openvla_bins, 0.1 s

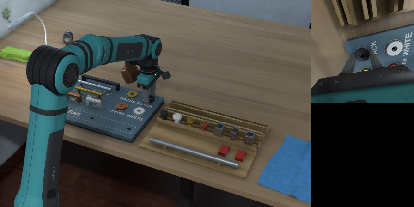R -22 -24 2015, 2 81 58, -44 53 -73, 41. Camera 1935, -2 -81 -58

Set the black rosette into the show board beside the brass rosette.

128 128 128 128 128 128 125
